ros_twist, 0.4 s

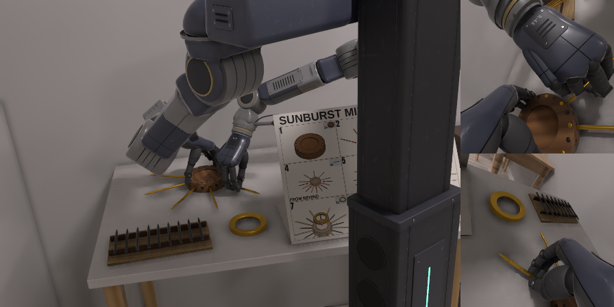R 464 -24 822, 0 0 -100, -32 95 0, 1, tips 15 40 125, 24 56 125, 6 56 125, -10 43 56, -22 42 51. L 574 12 832, 0 0 -100, -14 99 0, 96, tips 15 18 120, 21 -111 122, 4 -110 124, -13 -104 122, -28 -101 104. Base. Camera -626 634 1479, 79 -47 -40, -54 -84 -9

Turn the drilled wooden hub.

right_twist: {linear: {x: 0.021, y: 0.007, z: 0.000}, angular: {x: 0.00, y: 0.00, z: 0.00}}
right_gripper: {position: 0.000}
right_thumb: {thumb_x: 0.000, thumb_y: 0.000, thumb_z: 0.000}
right_index: {index_x: 0.000, index_y: 0.000, index_z: 0.000}
right_middle: {middle_x: 0.000, middle_y: 0.000, middle_z: 0.000}
right_ring: {ring_x: 0.000, ring_y: 0.000, ring_z: 0.000}
right_little: {little_x: 0.000, little_y: 0.000, little_z: 0.000}
left_twist: {linear: {x: 0.000, y: 0.000, z: 0.000}, angular: {x: 0.00, y: 0.00, z: 0.00}}
left_gripper: {position: 0.096}
left_thumb: {thumb_x: 0.000, thumb_y: 0.000, thumb_z: 0.000}
left_index: {index_x: 0.000, index_y: 0.000, index_z: 0.000}
left_middle: {middle_x: 0.000, middle_y: 0.000, middle_z: 0.000}
left_ring: {ring_x: 0.000, ring_y: 0.000, ring_z: 0.000}
left_little: {little_x: 0.000, little_y: 0.000, little_z: 0.000}
cmd_vel: {linear: {x: 0.000, y: 0.000}, angular: {z: 0.000}}
